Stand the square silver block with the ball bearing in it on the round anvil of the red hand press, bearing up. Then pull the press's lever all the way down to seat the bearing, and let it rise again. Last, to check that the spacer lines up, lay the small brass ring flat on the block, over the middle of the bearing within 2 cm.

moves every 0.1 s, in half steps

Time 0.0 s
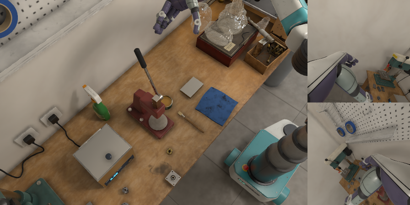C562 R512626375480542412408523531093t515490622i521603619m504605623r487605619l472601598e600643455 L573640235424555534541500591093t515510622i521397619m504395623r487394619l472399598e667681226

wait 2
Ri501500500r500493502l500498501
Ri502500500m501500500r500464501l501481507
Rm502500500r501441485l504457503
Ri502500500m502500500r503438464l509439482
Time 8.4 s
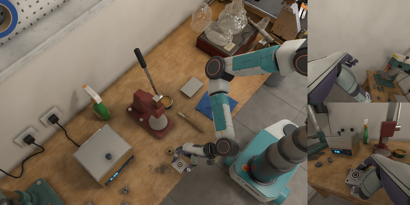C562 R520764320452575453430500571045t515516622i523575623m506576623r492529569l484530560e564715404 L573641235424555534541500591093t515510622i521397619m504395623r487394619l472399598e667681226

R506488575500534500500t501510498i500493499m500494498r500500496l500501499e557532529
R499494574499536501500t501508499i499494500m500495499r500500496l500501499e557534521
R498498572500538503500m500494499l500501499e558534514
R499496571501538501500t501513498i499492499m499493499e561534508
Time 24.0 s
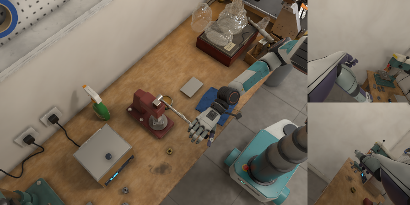C562 R540754342456578455450437441000t565595580i524589610m505591616r486587611l467582596e633718431 L573641235424555534541500591093t515510622i521397619m504395623r487394619l472399598e667681226

R503438497456508500500r500501500l499492500e371394601
R501432499456510500500i500500499r500499500l499491500e394414565
R499430501453510500500i500499500l498490500e437446532
R496430504453512500500l498490499
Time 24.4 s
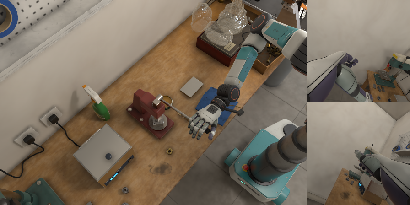C562 R539740340457563436447425461000t565595580i524589609m505593616r486587611l467579597e612701446 L573641235424555534541500591093t515510622i521397619m504395623r487394619l472399598e667681226

R495430509455514501500
R490432513455516501500l499492499
R486432517453518500500l499493499
R485432522455520498500
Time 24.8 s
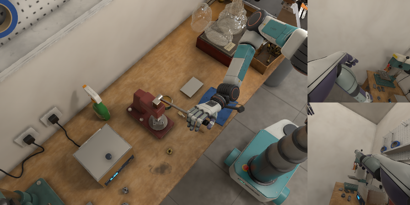C562 R537727339455546424445418483000t565595580i524589610m505593616r486587611l466575596e608698447 L573641235424555534541500591093t515510622i521397619m504395623r487394619l472399598e667681226

R481434520458522498500l499496499
R475436521459522497500
R469436521459520497500l500498499
R468438525462520497500l500499499
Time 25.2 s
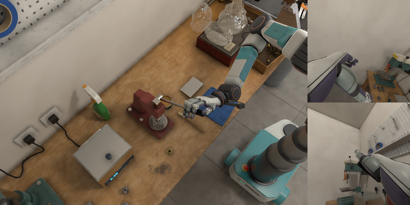C562 R531711343446522419443420517000t564595580i524589610m505593616r486587611l465573596e612704444 L573641235424555534541500591093t515510622i521397619m504395623r487394619l472399598e667681226

R465442528463522495500e530550468
R463444528463524495500l501500500e529554461
R460446531464524494500e528560450
R457448534464524491500l501500500e521558448
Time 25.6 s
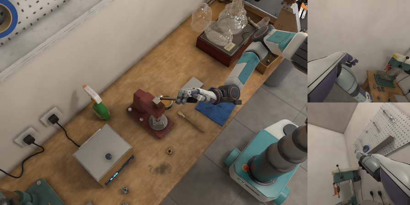C562 R523699349435504424444430544000t564595580i524589610m505593616r486587611l466574596e617713437 L573640235424555534541500591093t515510622i521397619m504395623r487394619l472399598e667681226

R456452535464524491500l501500500
R454454537467524491500l501500500
R453458538469526490500l502500500
R453462541469528490500e469534457
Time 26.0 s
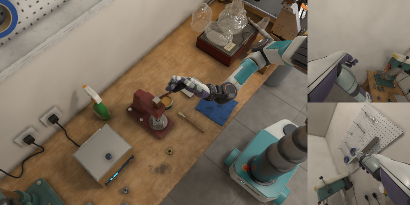C562 R513689357424492436449446567000t564595580i524589610m505593616r486587611l467576596e616723427 L573640235424555534541500591093t515510622i521397619m504395623r487394619l472399598e667681226

R449466543470528488500e461528460
R448472544473528488500e454526459
R446476545473528488500e451524456
R446478545473528485500e446520455
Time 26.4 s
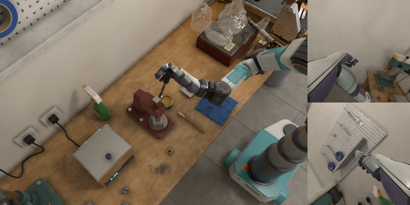C562 R501683366412487454460466585000t564595580i524589610m505593616r486587611l468576596e607728420 L573641235424555534541500591093t515510622i521397619m504395623r487394619l472399598e667681226

R446482545474528484500l500500501e443516452
R446488548475528482500e442514451
R445494550475530482500e441510449
R446498548477530481500l500499500e438504449
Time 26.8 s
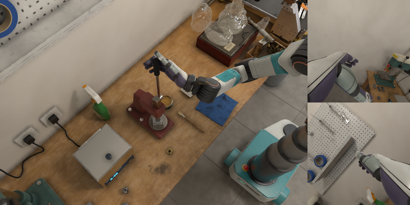C562 R489681377404491474475486596000t564595580i524589610m505593616r486587611l468577597e595730410 L573640235424555534541500591093t515510622i521397619m504395623r487394619l472399598e667681226

R448500547480528481500e441500452
R452504545481526482500e444496455
R457508539484524482500l500499499e449494460
R463510536485522483500e454492465
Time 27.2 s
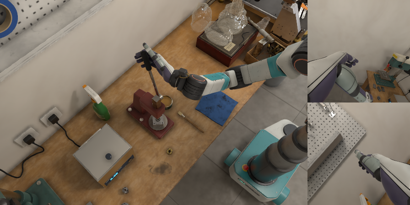C562 R480682386400499490490500600000t564595580i524589610m505593616r486587611l468577597e584730402 L573641235424555534541500591093t515510622i521397619m504395623r487394619l472399598e667681226

R470510535488520483500e460490470
R478512537488520483500e467490477
R508506535491514489500i500499499l499499500
R543498527
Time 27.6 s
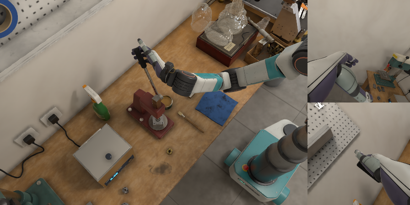C562 R475685395401510504505509599000t564595580i524589610m505593616r486587611l467576596e578728398 L573641235424555534541500591093t515510622i521397619m504395623r487394619l472399598e667681226

R570494514
R579490501499502499500l500501500e541516512
R571492495i500500501
R552492494
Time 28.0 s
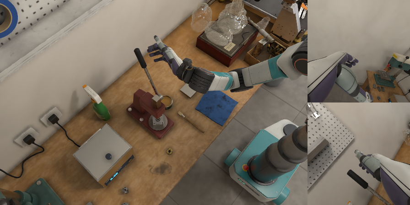C562 R491684396401511505506509599000t564595580i524588609m505593616r486587611l467576596e587732400 L573640235424555534541500591093t515510622i521397619m504395623r487394619l472399598e667681226

R530496498
R511498500
hold
hold
Ri500501500
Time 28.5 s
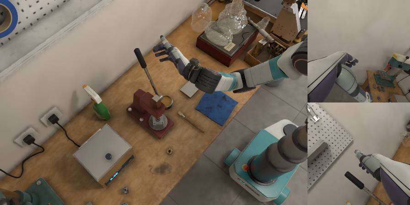C562 R495683395401511505506510599000t564595580i523588610m505593616r486587611l467577596e589733400 L573641235424555534541500591093t515510622i521397619m504395623r487394619l472399598e667681226

Rt509487509i499504504m500493500r500498500
Rt509457527i496509508m499480498r501487499l501493500
Rt489428540i494509509m500457485r502463489l505480497
Rt450411534i494510505m501454476r504452476l510466488
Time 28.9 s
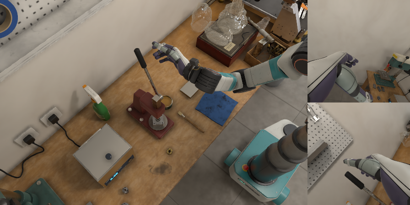C562 R494683395401511505506510599020t568545613i519598619m504562610r487563607l469564595e589733399 L573641235424555534541500591093t515510622i521397619m504395623r487394619l472399598e667681226

Rt446433518i496504502m502465475r504459471l513464478
Ri498504499l514476478
Rt482484497m501493491l509490486
Rt492493497r501497495l502497495
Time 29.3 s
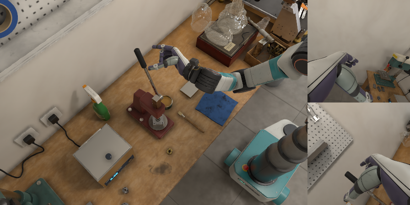C562 R494683395401511505506510599062t518493623i516603619m506537588r491532581l481533572e589733399 L573641235424555534541500591093t515510622i521397619m504395623r487394619l472399598e667681226

R503504497501498499500t495498498i499499500r501499497l502499498
R510516487503494494500t497504499i499495502
R516532474505488489500t499508500i499492503l501500499e524506512
R524548460508482483500t500510500i500491503e537506519
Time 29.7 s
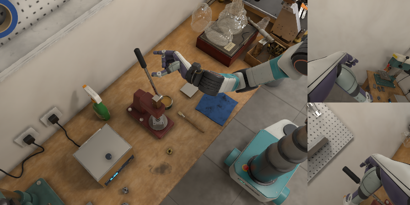C562 R497688391401517499501506600055t515497622i515597620m506536587r492532579l482532571e592734401 L573641235424555534541500591093t515510622i521397619m504395623r487394619l472399598e667681226

R531560450509478479500t500511500i500493502e544508517
R534566447511476477500t500511500i500492502e549506516
R535568445509476476500t500511500i500491501e546504516
R535568442509474476500t500509500i500490501e540502516
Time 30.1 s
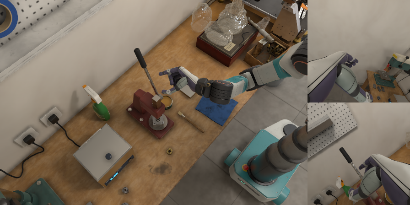C562 R504704378407535484484501599037t515510622i515587622m506536587r492532579l482532571e602735404 L573640235424555534541500591093t515510622i521397619m504395623r487394619l472399598e667681226

R535570442512474476500t500507500e534500516
R534570444512474476500t500505500i500494500e529500513
R532570442511474474500t500504500i500495500e524498512
R532574442509476476500t500498500i500490500m500500499r500499498l501500499e520498508
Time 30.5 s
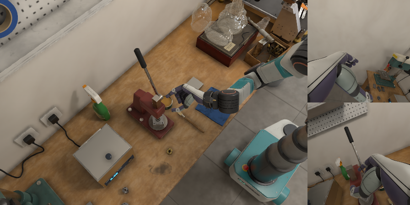C562 R512720365420553471465497594026t515516622i515579623m506536587r492532579l482532571e609735407 L573640235424555534541500591093t515510622i521397619m504395623r487394619l472399598e667681226

R532578445511476477500t500493500i499498500m500501500r500500499l501500500e520498508
R528582450509478479500t500497500e519498507
R526586455508480480500t500503500i500503500m500500501e517498505
R523590461508482483500t501513498i501490499m500499499r500499498l500500499e517500505
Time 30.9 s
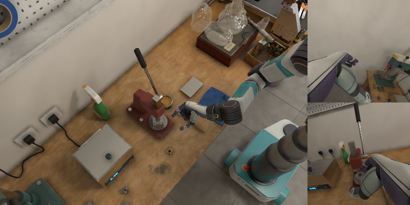C562 R518739354434566464450498587028t515514622i515577623m507537587r492532578l482532571e613735408 L573641235424555534541500591093t515510622i521397619m504395623r487394619l472399598e667681226

R519592466507484484500t500501500i500501500m500499500r500500499e516500501
R516588471504488487500t500501500l500500501e513500501
R515576476504490490500r500500501l500500501e508500500
R511556483503492491500
